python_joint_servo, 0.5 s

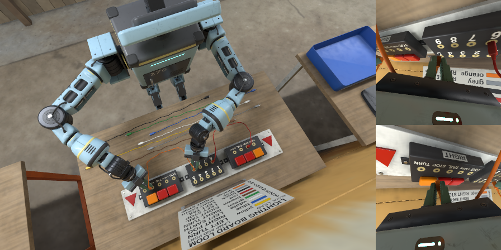R joints 115 60 -112 95 84 -33 11, 614 -318 962, 57 31 -76, -48 88 0, 11. L joints 100 9 -92 80 51 -56 50, 619 -72 959, 56 -34 -76, 52 85 0, 11. Torso joints 462. Base. Camera 689 -137 1885, -30 13 -95, 40 91 0
right.servo_j([2.013, 1.043, -1.948, 1.664, 1.459, -0.574, 0.194])
right.gripper.move(0.011)
left.servo_j([1.753, 0.165, -1.600, 1.389, 0.897, -0.969, 0.872])
left.gripper.move(0.011)
torso.move(0.462)
base.move(0.000, 0.000, 0.000)

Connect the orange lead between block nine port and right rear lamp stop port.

right.servo_j([1.990, 1.039, -1.951, 1.662, 1.434, -0.554, 0.209])
right.gripper.move(0.000)
left.servo_j([1.736, 0.165, -1.606, 1.382, 0.879, -0.957, 0.874])
left.gripper.move(0.000)
